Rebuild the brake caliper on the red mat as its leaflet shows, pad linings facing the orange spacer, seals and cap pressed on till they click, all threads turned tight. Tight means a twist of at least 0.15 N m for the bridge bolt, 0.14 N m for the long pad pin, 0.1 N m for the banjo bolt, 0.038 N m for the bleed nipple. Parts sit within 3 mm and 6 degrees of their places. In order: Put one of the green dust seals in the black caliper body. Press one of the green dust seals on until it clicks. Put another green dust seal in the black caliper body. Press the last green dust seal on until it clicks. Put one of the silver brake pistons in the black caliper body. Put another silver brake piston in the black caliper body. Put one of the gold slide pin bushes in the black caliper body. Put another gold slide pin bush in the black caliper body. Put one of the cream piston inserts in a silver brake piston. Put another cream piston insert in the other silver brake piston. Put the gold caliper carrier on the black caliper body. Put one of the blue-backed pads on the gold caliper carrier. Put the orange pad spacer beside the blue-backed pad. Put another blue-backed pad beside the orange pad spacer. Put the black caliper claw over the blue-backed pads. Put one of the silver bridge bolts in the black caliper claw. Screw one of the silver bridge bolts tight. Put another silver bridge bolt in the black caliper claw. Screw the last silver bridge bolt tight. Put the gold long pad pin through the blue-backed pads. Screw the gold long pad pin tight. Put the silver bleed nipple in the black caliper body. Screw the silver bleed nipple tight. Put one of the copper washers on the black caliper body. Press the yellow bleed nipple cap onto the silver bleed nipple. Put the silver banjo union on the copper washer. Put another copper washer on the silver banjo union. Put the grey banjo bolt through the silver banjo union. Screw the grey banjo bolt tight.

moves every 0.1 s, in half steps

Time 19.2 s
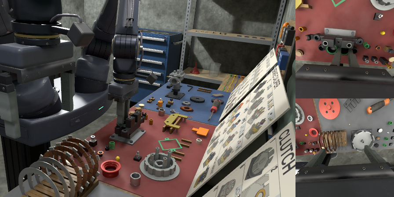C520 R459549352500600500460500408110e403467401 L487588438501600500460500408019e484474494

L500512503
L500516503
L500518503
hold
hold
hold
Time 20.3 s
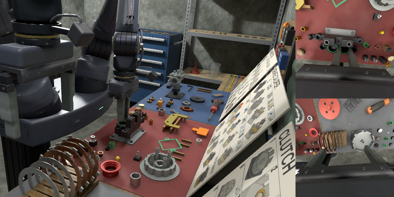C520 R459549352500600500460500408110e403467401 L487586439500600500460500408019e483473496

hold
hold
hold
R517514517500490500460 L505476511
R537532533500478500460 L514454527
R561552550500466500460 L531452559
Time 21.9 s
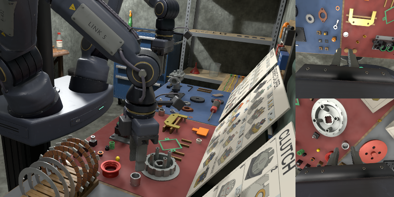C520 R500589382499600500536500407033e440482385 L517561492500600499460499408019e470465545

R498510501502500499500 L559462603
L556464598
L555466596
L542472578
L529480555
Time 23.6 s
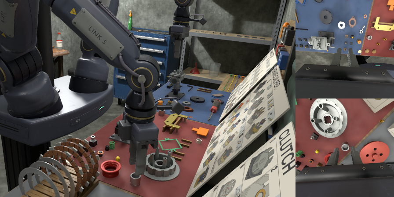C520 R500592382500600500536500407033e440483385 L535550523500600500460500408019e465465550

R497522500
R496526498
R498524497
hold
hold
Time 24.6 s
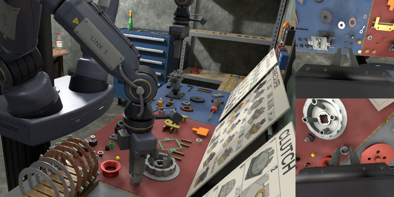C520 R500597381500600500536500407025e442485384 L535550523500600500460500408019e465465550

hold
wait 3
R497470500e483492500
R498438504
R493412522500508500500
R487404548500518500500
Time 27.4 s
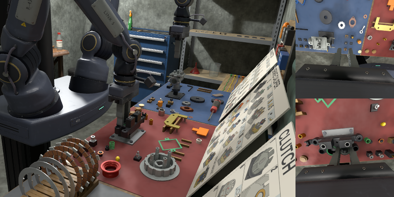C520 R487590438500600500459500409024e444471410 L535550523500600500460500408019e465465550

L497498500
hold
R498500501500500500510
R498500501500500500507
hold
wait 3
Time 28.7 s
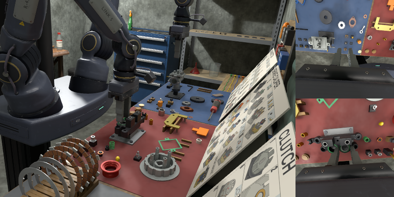C520 R486587439500600500460500409031e441470410 L535550523500600500460500408019e466465550

R499488498
R500494500
hold
hold
R492476486 L491514484500500500514
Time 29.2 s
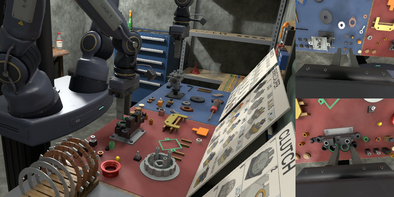C520 R487584438500600500460500409031e440470409 L535550523500600500460500408019e466465550

R486454466 L484532467
R475450429 L475550447
R467456396 L471564435
R463458380 L469572424
R461458381 L469574424
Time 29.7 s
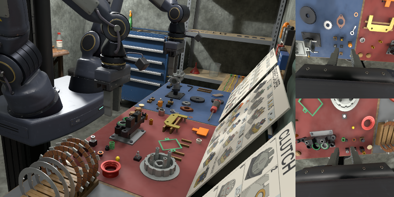C520 R479571415500600501460501409031e420466403 L529566507500600500460500408033e472466545

R461458381 L467574425
R462458383 L470572428
R463458380 L470576433
R462460383 L476576444
R461458381 L482566464
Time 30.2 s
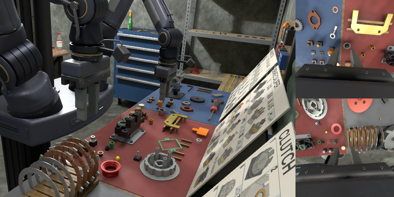C520 R470561386500600501460501409031e404465404 L522585490500600500460500408033e487469531

R461458381 L492548486
R462458383 L497526500
R466460388497498500500
R470466409
R479476439 L498498501
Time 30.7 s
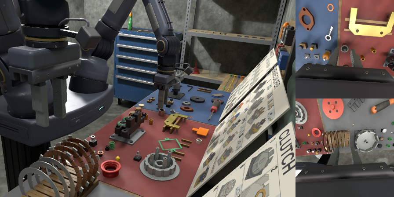C520 R461550354500600500460501408031e403466402 L521592488500600500460500408033e491471526

R489486466
hold
R498500501
hold
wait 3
R500498503
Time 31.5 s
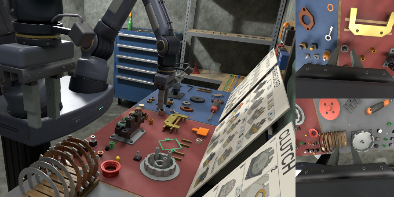C520 R460549351500600500460500408031e404466401 L521592488500600500460500408033e491471526

hold
hold
hold
L498510501
L498520501
L498526501
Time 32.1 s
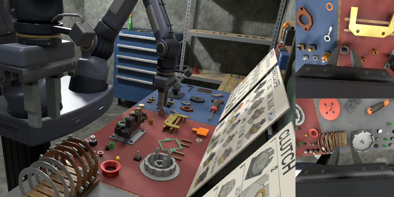C520 R460549351500600500460500408031e404466401 L521595488500600500460500408033e493472525

L498522501
L497512502
hold
hold
L501498502500500500482
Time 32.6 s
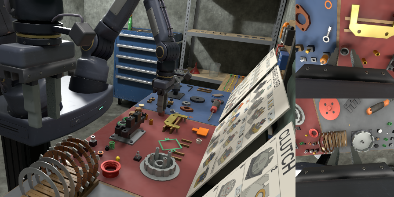C520 R460549351500600500460500408031e404466402 L521597488500600500460500408033e495473523

hold
L498500501
hold
hold
hold
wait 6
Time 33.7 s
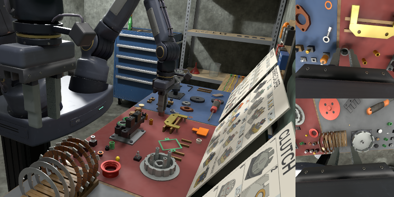C520 R460549351500600500460500408031e404466401 L521597488500600500460500408024e495473523

L497474502
L494446499
L489418488
L479406473
L458426446
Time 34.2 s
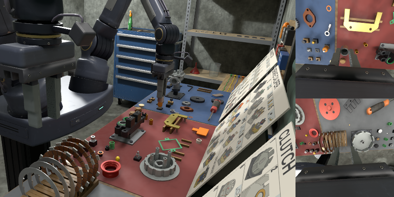C520 R460549352500600500460500408031e404466401 L519581485500600500460500408024e485468530

L441458422
L432476409
L426482405
L425486406
L429490408
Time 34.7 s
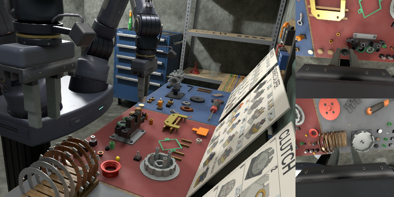C520 R460549351500600500460500408031e404466401 L499574459500600500460501408024e481466519

L437506417
L449526433
R500498503 L469542463
L489546488
L498530501
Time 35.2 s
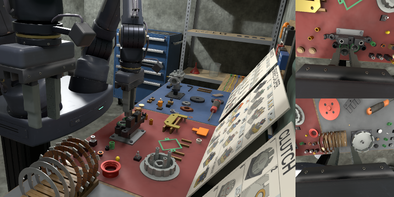C520 R460550351500600500460500408031e404466401 L490582447500600500460500408024e482470504

hold
hold
hold
hold
L501512504
L501524504
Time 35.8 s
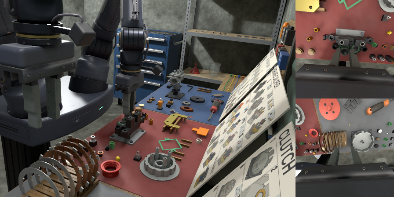C520 R460549351500600500460500408031e404466401 L490585447500600500460500408024e482470502

L501530504
L498528501
L500518503
L500504503
hold
hold
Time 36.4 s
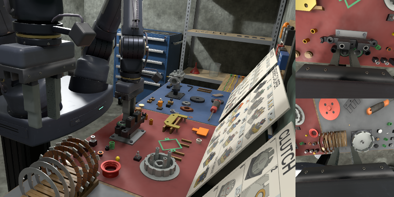C520 R460549351500600500460500408031e404466401 L490590447500600500460500408024e484472499

L498498501500498500510
L498498501500498500507
hold
hold
hold
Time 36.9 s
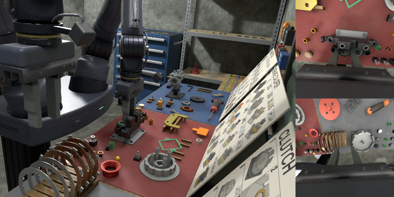C520 R460549351500600500460500408031e404466401 L491589447500600500461500408031e483472499

L498500501
L500496503
L500480503
L500464503
L500472503
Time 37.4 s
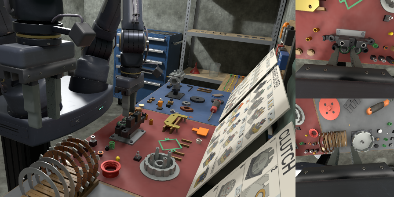C520 R460549351500600500460500408031e404466401 L490585447500600500461500408031e482471501

hold
hold
hold
L509478513500482500490
L527460528500460500500
L549470549500428500500
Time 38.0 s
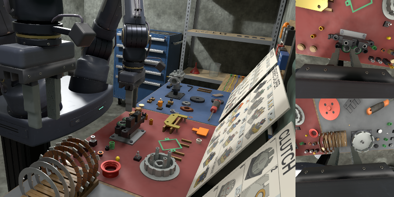C520 R460550351500600500460500408031e404466401 L493580450500600500474500404022e481468506

L567494565500400500500
L571528567500392500500
L566554564500400500500e523512491
L543562544500434500500
L519556521499470498500
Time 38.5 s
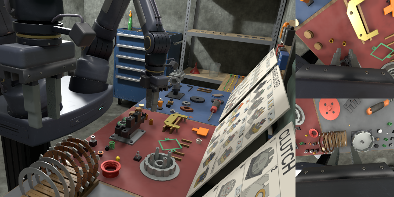C520 R460550351500600500460500408031e404466401 L509587464499600500553500415021e484470508

L503534508499490498500
hold
hold
hold
L500510503
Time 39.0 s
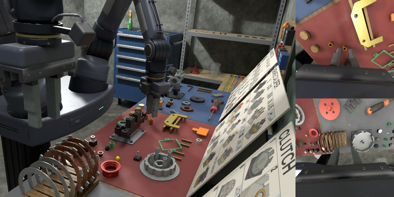C520 R460549351500600500460500408031e404466402 L510593466500600500560500420021e485471505

L500522503
L498526501
L498522501
L497514502
hold
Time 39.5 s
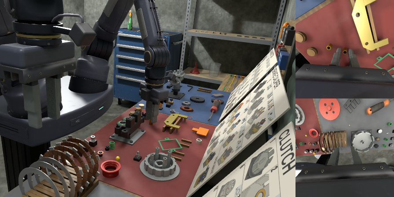C520 R460550351500600500460500408031e404466402 L510599466500600500560500420021e488473501

hold
L500498503500502500485
hold
hold
hold
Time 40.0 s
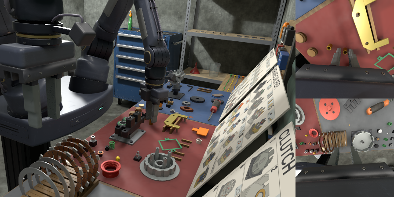C520 R460549351500600500460500408031e404466402 L510599466500600500559500419016e488473501

hold
hold
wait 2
L498474501
L497446500500502500500
L485420493500522500500
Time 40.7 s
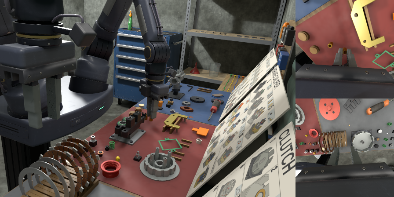C520 R460550351500600500460500408031e404466402 L510595466500600500559500419012e485471505

L471412483500548500500
L456426472502576499500
L447456466502594499500
L442484462500604500500
L446504464501596502500
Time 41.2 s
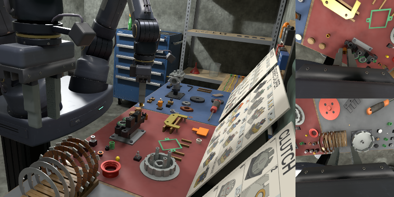C520 R460549351500600500460500408031e404466401 L499578458501600500492500400012e480467513

L461526476501566502500
L480540489500534500500
L492530499
hold
L500498503
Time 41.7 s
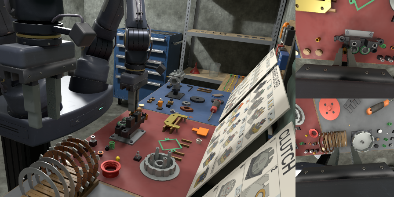C520 R460550351500600500460500408031e404466401 L493584454500600501460501408012e483469507

L500498503498500501500
hold
hold
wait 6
L500504503
L500508503
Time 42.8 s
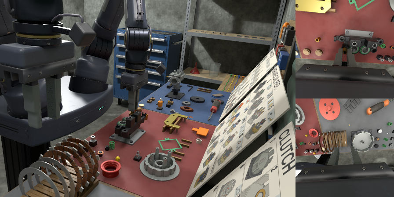C520 R460549351500600500460500408031e404466401 L494585454500600500460500408012e483469507

L500510503
L500510503
L500510503
L500510503
L500510503
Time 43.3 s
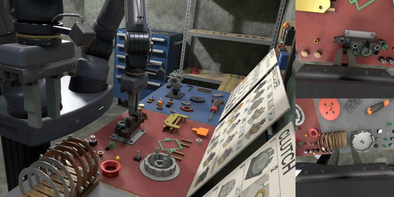C520 R460549351500600500460500408031e404466401 L494588454500600500460500408012e484470505

L500510503
L498508501
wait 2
L500500503
hold
L500500503500500500510
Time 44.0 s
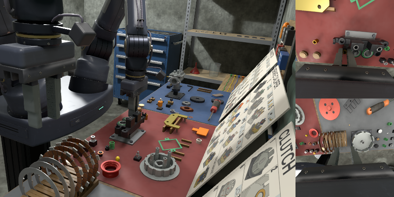C520 R460549351500600500460500408031e404466401 L494590454500600500460500408012e485471504

L500498503500500500505
hold
hold
L497494500499500498500
L498484501
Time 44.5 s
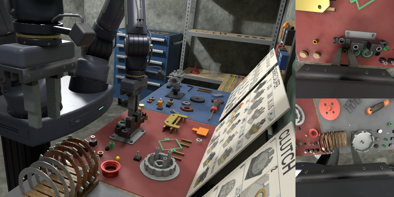C520 R460550351500600500460500408031e404466401 L494589454500600500460500408017e484471504

L500476503
L500476503
L498482501
L498490501
hold
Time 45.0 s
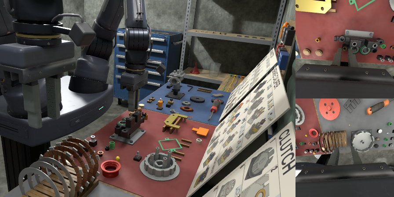C520 R460549351500600500460500408031e404466401 L494584454500600500460500408017e483469508

hold
hold
L504482512500494500504
L511468526500484500500
L528484554500464500500
L542512581500446500500
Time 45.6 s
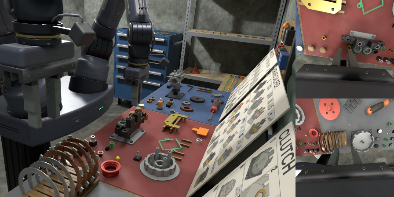C520 R460549351500600500460500408031e404466401 L497581460500600500473500404017e481467514

L546534587500440500500
L540544579500446500500
L525548551500466500500
L509544523500486500500
L500526507
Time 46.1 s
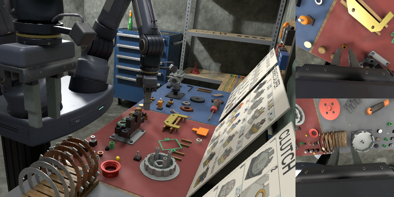C520 R460549351500600500460500408031e404466401 L505592476500600500512500401021e485469515

L500508503
hold
hold
L498510501
L498522501
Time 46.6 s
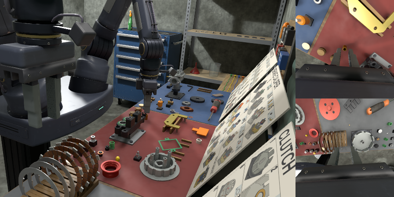C520 R460549351500600500460500408031e404466402 L505595476500600500511500401021e486469514

L500526503
L500522503
L498514501
L498504501
hold
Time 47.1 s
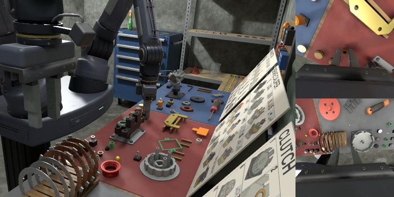C520 R460549351500600500460500408031e404466401 L505599476500600500511500401021e488471510

L500498503499500498486
hold
L498498501500500500500
hold
hold
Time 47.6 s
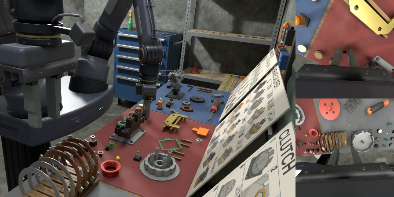C520 R460549351500600500460500408031e404466402 L505599476500600500511500401013e488471510

L500500503
hold
hold
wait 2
L500470503
L498438497500502500500
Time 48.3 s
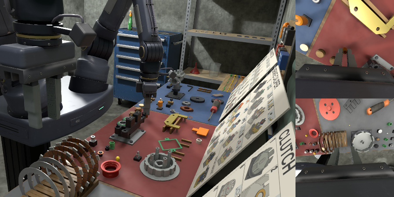C520 R460550351500600500460500408031e404466401 L506597476500600500511500401012e487470512

L486412476500510500500
L473408451500518500500
L460428421500526500500
L447456396500534500500
L440480386501540502500e508512431
